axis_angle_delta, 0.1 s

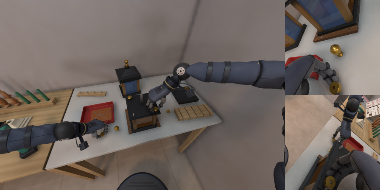R 444 -70 180, 0 -1 -100, -25 97 -1, 20, tips 14 29 124, 23 64 125, 7 63 125, -10 42 57, -22 41 52. L 379 242 15, 0 1 -100, -78 63 1, 20, tips 15 -28 124, 24 -62 125, 6 -63 126, -10 -42 60, -21 -40 54. Base. Head 0 45. Camera 132 0 591, 71 0 -70, 0 -100 0

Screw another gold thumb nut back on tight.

right position: -0.1 0.0 0.0; rotation: 0.02 0.00 -1.00 21.9; gripper: 0.4; thumb: 0.4 1.5 -0.5; index: -0.1 -0.5 -0.1; middle: -0.1 -0.6 -0.2; ring: 0.0 0.0 0.0; little: 0.1 0.0 0.0
left position: 0.0 0.0 0.0; gripper: 0.5; thumb: 0.1 -0.7 -0.2; index: -0.1 0.5 -0.1; middle: 0.0 0.3 -0.2; ring: 0.0 0.0 -0.1; little: 0.0 0.0 0.0
base: 0.0 0.0 0.0
head: 0.0 0.1
